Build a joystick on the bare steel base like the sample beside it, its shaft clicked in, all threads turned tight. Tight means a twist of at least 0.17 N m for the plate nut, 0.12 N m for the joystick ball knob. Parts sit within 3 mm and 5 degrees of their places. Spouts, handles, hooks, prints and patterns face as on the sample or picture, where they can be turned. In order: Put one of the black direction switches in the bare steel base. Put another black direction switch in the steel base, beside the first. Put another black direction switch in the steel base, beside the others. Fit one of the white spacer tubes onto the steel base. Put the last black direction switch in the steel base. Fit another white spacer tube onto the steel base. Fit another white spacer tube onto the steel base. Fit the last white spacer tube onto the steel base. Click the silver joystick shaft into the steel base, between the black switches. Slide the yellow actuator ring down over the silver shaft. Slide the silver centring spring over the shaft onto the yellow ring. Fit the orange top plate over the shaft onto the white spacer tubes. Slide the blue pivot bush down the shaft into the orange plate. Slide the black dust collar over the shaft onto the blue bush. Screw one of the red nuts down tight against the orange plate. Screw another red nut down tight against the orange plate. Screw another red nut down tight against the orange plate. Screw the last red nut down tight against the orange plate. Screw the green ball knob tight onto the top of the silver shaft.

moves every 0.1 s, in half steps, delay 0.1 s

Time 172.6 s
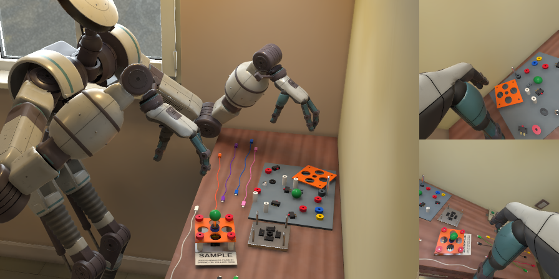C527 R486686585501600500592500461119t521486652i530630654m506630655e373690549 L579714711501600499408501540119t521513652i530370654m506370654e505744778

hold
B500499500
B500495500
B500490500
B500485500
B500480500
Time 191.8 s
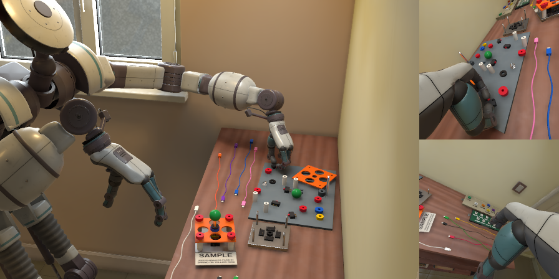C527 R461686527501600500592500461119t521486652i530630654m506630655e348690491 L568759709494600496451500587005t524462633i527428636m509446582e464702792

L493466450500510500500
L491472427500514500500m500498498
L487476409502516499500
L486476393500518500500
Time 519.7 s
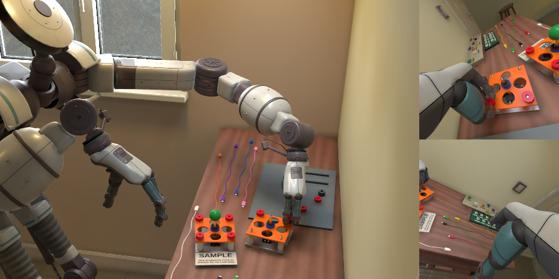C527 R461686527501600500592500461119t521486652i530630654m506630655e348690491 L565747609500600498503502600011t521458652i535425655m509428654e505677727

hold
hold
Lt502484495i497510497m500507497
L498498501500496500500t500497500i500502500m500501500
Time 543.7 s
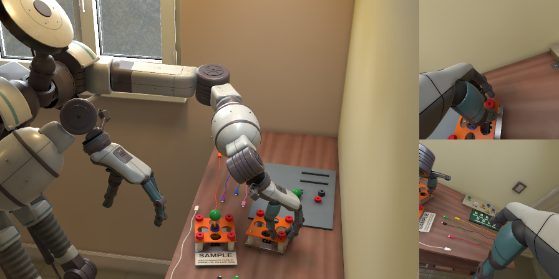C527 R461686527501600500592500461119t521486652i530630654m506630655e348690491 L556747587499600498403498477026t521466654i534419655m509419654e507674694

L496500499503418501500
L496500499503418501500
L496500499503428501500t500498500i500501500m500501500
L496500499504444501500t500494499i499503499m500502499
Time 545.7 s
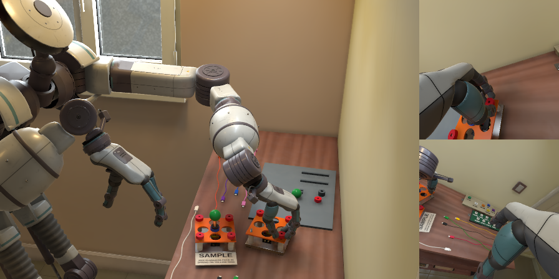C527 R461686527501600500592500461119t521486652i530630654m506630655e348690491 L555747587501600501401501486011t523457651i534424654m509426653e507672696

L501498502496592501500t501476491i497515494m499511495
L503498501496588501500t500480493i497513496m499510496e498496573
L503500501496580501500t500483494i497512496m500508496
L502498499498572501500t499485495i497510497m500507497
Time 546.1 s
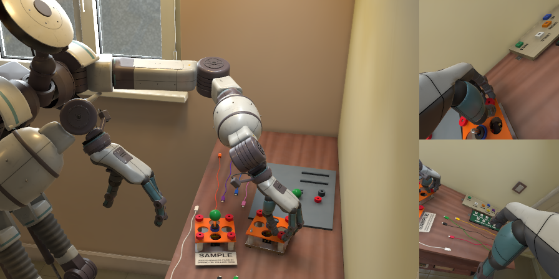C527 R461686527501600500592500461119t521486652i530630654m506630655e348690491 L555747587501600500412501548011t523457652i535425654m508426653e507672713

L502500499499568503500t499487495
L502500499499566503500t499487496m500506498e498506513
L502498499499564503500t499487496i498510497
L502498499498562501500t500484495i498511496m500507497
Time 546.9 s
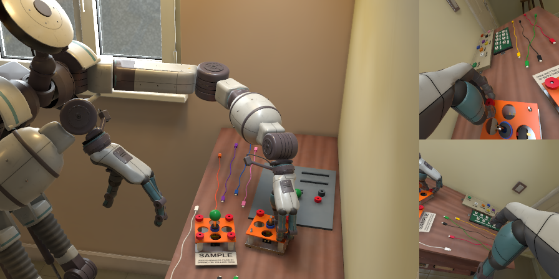C527 R461686527501600500592500461119t521486652i530630654m506630655e348690491 L556746587500600498486502599012t522458652i534425654m508426653e506679716

L500500500500556500500
L499500498500542500500t500486496i499508497m501506498
L497500499502516499500t500494498i499503499m500502499
L497500499502488499500t500499500i500499500m500499500
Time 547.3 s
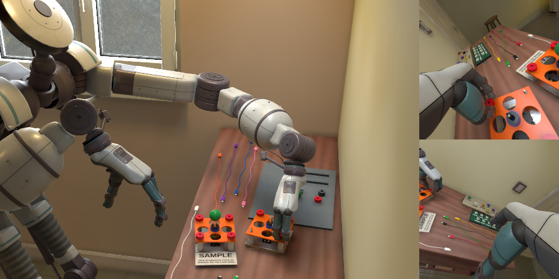C527 R461686527501600500592500461119t521486652i530630654m506630655e348690491 L556746587499600497524503597012t522459652i534425655m508426653e506685707

L496498501502460499500t500500499e501480540
L498498501500444500500i500498500m500499500
L498498501500436500500t501500500m500499500e502458548
L498500501500434500500t501501500i500498500m500498500
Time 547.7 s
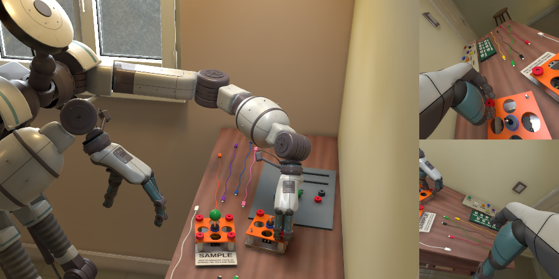C527 R461686527501600500592500461119t521486652i530630654m506630655e348690491 L556746587499600498504502600017t521461652i534423655m508424654e506682712

L497498499499434498500t501503500i500496500m500496500
L497500499499436498500i500496500m500497499e499478522
L497502499499436498500i500498500
L498504501499436498500i500498500m500499500
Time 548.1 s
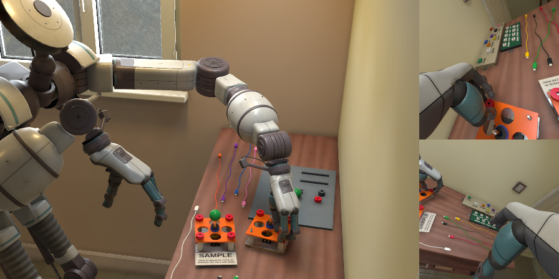C527 R461686527501600500592500461119t521486652i530630654m506630655e348690491 L555746587500600499460501592023t522463652i534420655m508421654e507674718

L500500500499434498500t500501501m501499501
L498500501499430498500m501499501
L497500499499424498500t500501501m501499501
L497498497501420497500
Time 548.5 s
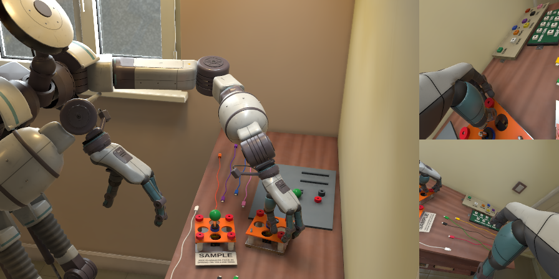C527 R461686527501600500592500461119t521486652i530630654m506630655e348690491 L555747587499600499424500565026t522465653i534418655m509419654e507673716

L499500496502414499500t500501500m500499500e503502429
L499500496502408499500
L499500496504404499500e497504401
L499502496504404499500e492500393
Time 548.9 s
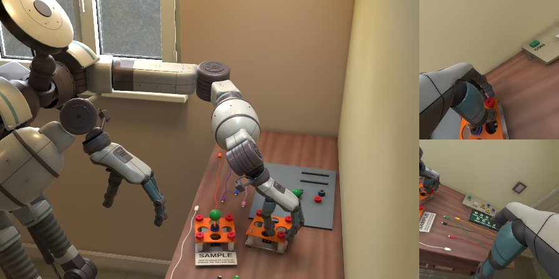C527 R461686527501600500592500461119t521486652i530630654m506630655e348690491 L555746587499600498401499512027t521466653i534418655m509418654e507674705

L501498496505404496500e488494386
L501496496506404492500
L499500496509408490500e475514380
L501500496510416492500i500501500
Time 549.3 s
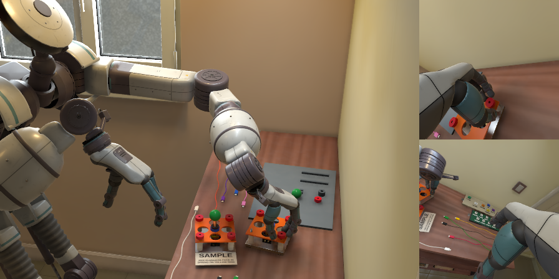C527 R461686527500600500592500461119t521486652i530630654m506630655e349690491 L555747586501600500415500448028t521466653i534418655m509418654e505675684

L503498497505432496500t500499500e473506410
L503504501497448503500t500494499i499503499m500502499e482498449
L504502505493470505500t500499500i500502500m500501500
Lt500497500i500502500m500501500
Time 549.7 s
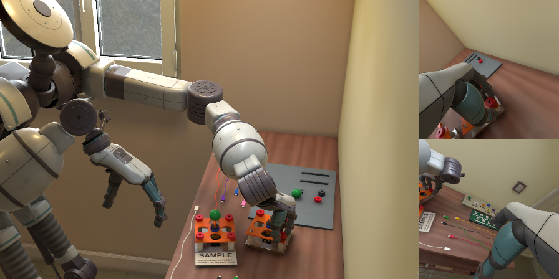C527 R461686527500600500592500461119t521486652i530630654m506630655e348690491 L555747586501600503449503414026t521465653i534419654m509418654e500677667

L503500501498498501500t501492498i500505499m500504499
Lt501486496i499507498m500507498
Lt500503501i500499501m500500501
L500500500502504499500i500498501
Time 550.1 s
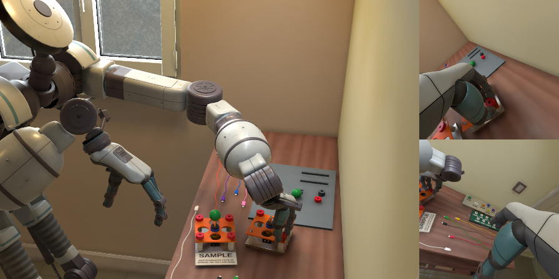C527 R461686527501600500592500461119t521486652i530630654m506630655e348690491 L555748586499600500454500411017t522460652i534422654m509422653e500677666

L500498500500516500500t501495499i499503499m500501500e506488517
L498500501500534500500t502477493i498512496m499511496
L499498503500554500500t504464486i498519494m499517493
L496498501500572500500t503470488i498516495m499514494e521474579
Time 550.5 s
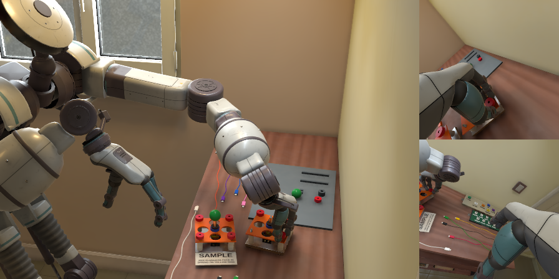C527 R461686527501600500592500461119t521486652i530630654m506630655e348690491 L555748586500600501444500417016t522459652i533422654m509423654e501675669

L499498503498586501500t503470488i498517494
L499498504498592501500i497517494e522472605
L501498504498594501500t504473489i497516494m500510495
L501498504498596501500t504475490i497515495m500509496e512482606
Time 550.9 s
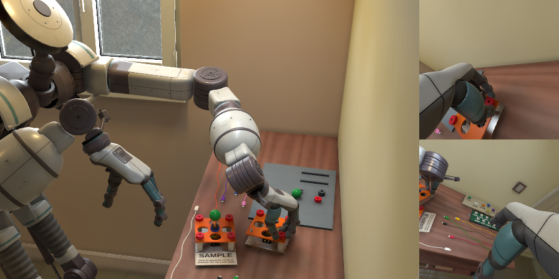C527 R461686527501600500592500461119t521486652i530630654m506630655e348690491 L555747587500600501409501459012t521457652i534423654m508426653e506671686

L503496503498596501500t504477492i497514496m500508497
L503498503498594501500t504479492i497513496m500507497e502492597
L503498503496590501500t504480493i497512496
L504498501496586501500t503481493m501506497e498498568
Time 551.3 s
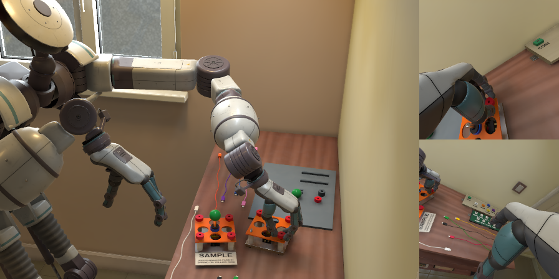C527 R461686527501600500592500461119t521486652i530630654m506630655e348690491 L555747587501600501403501523013t521457652i534423654m508426653e507668705

L504498501496578501500t503482494i498512496m501505498
L504498499498572501500t503482494
L504498499499566503500i498511496
L501498497499564503500e499510509
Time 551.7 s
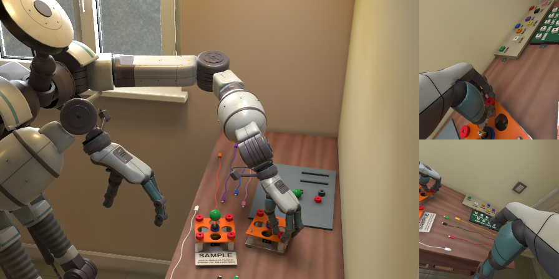C527 R461686527501600500592500461119t521486652i530630654m506630655e348690491 L555747588501600499430501571013t521458652i534423654m509425653e507668716

L501498497499562503500
L501498497498562501500
L501498497498562501500t504480493i498511496
L499498498498564501500
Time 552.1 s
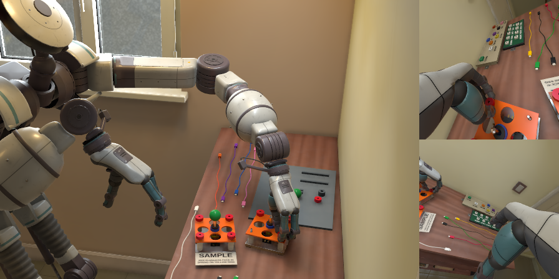C527 R461686527501600500592500461119t521486652i530630654m506630655e348690491 L556747588500600499467501594013t521458652i534423654m509425653e507672717

L499498496501566502500e500542458
L499498496501564502500
L497500497501554502500t504479492i497512496m500507497
L497500499500538500500t503484495i498509497m500505498
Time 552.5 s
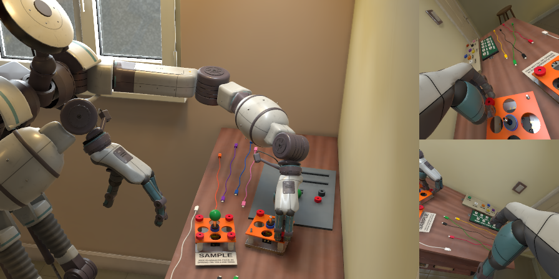C527 R461686527501600500592500461119t521486652i530630654m506630655e348690491 L556747588500600498510502599013t521458652i534423654m509425653e507681711

L496498499500510500500t501495498i499503499m500502499
L496498499503482501500t500501500i501500500m500499500e502486516
L496496499503458501500i500499500
L496496499502442499500i500499500m500499500
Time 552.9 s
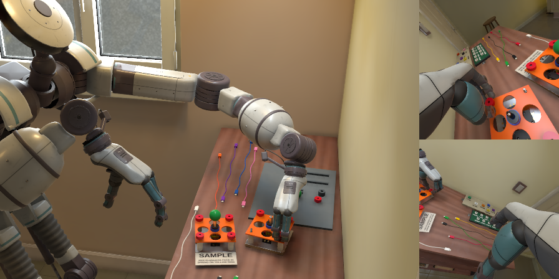C527 R461686527501600500592500461119t521486652i530630654m506630655e348690491 L556747587499600497520503598015t521459652i534423654m508425653e507683708

L496496499500436500500t501500500i500498500m500499500e501454544
L496498499500434500500t501502500i500496500m500497500
L498500501500436500500t501503500i500497500m500496500
L497504499500438500500i500499500m500497500
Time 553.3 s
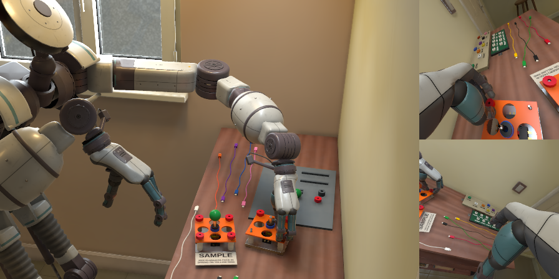C527 R461685527501600500592499461119t521486652i530630654m506630655e348690491 L555746587499600499479501598019t521461652i534421654m509423653e507674716

L497504499500438500500t500502500e500490506
L497502499499436498500t500502500i499500500
L498502501501434497500t500502501m500499501
L500498500501430497500
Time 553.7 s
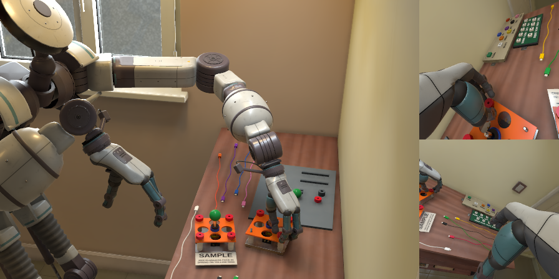C527 R461686527500600500592500461119t521486652i530630654m506630655e348690491 L555747587499600498440501580024t522464652i534419654m509420653e507670717

L499500498502424499500i500499501m500499501
L497500497502418499500t500501500e502498446
L499500498501412497500
L499500496503408497500m500499500e499498413
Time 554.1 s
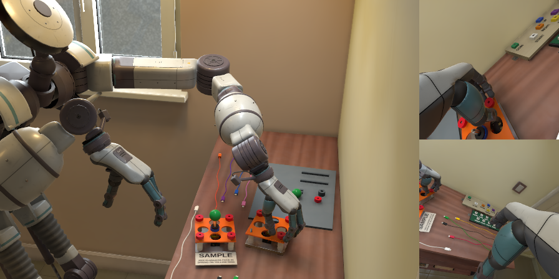C527 R461686527501600500592500461119t521486652i530630654m506630655e348690491 L554747587499600498408500540027t521465653i534418655m509419654e507670711

L499502496504406499500
L499500496504404499500e492506393
L499500496505404496500e487500384
L501498496506404494500
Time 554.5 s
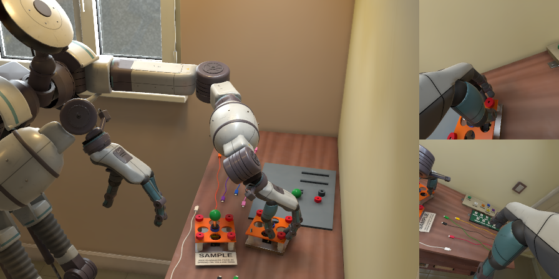C527 R461686527500600500592500461119t521486652i530630654m506630655e348690491 L554747587499600498403499477028t521466653i534418655m509418655e507671694

L501496496510408492500e472512378
L499500498511416494500t500499500i500502500m500501500
L501500497506432498500t500498500
L501506502495450504500t501494499i500504499m500503499
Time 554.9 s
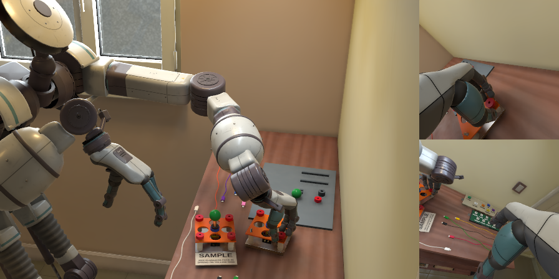C527 R461686527501600500592500461119t521486652i530630654m506630655e348690491 L555747586503600503435504424027t521466653i534418655m509418655e502673672

L502506506493472505500t500499500i500501500m501501500
hold
Li500499500
hold
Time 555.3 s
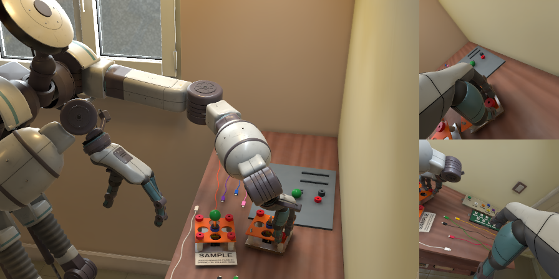C527 R461686527500600500592500461119t521486652i530630654m506630655e348690491 L555748586500600501454500411023t522463653i534420655m509419654e500677666

hold
hold
L500498500500514500500t500499500i500501500m500501500
L498496501498530501500t500496500i500505500m500505500e513482531
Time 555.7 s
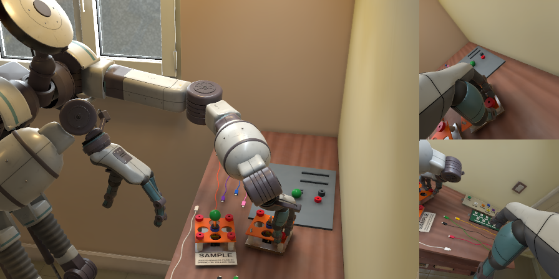C527 R461686527501600500592500461119t521486652i530630654m506630655e348690491 L555748586500600501454501411024t521464653i534420655m510419654e500677666

L499496503498552501500t500495500
L496496501500568500500i500501500m500505500
L497500503500584500500t500499499i499502499m499501499e524474591
L499500503498592501500t501491497i499506498m499504498
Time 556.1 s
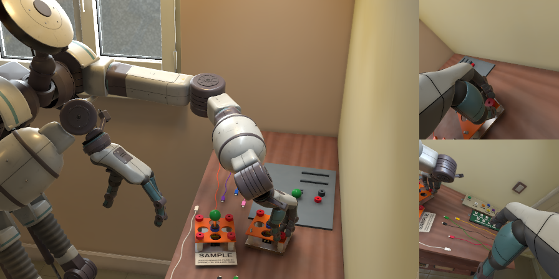C527 R461686527501600500592500461119t521486652i530630654m506630655e348690491 L555747586500600501428501430017t522461653i534422655m509424655e503673676

L501498502498594501500t501483494i498511497m499508496e518476606
L499500504498594501500t502476492i498513496m500510496
L501498504498594501500t502475491i498514495m500511495e508486601
L501498504498594501500
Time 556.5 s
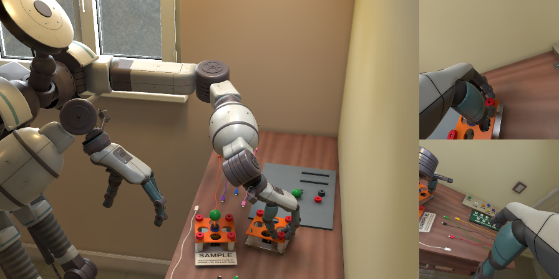C527 R461686527501600500592500461119t521486652i530630654m506630655e348690491 L555747587501600501401501488013t522458652i534423655m509425653e507669695

L503498503498592501500t503477492e500496585
L503498501497586503500t503478492i498513496m499510496
L504498501497578503500t503480493i497512496e497500552
L504498501497572503500t502481494i497511497m499509497
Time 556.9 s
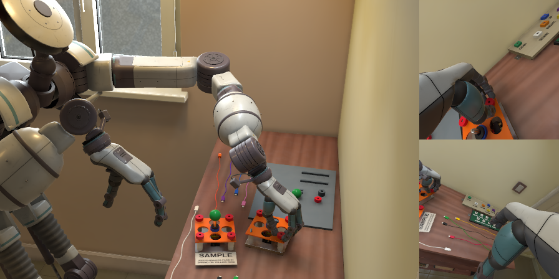C527 R461686527501600500592500461119t521486652i530630654m506630655e348690491 L555747587501600500413501549012t521458652i534424654m509425653e507668712

L502498499496566501500t502482494m500508497
L502498499498564501500t502483495i498511497m500507497
L502498499499562503500t502484495i499510497
L502498499499562503500t502486495i499509497m500506497e501528496
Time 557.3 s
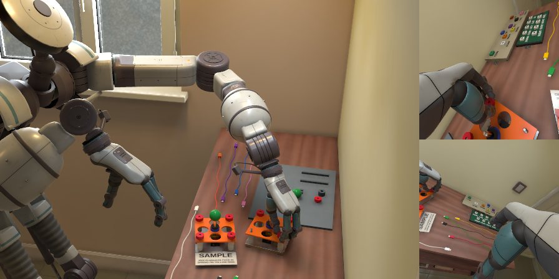C527 R461686527501600500592500461119t521486652i530630654m506630655e348690491 L555747587501600499446501584013t521458652i534423655m509425654e507669718

L502500499498562501500
L500498500500564500500t502487496m500505498
L500498500500564500500t502486496
L500500500501564502500t502484495i498509497m499507497e500538451
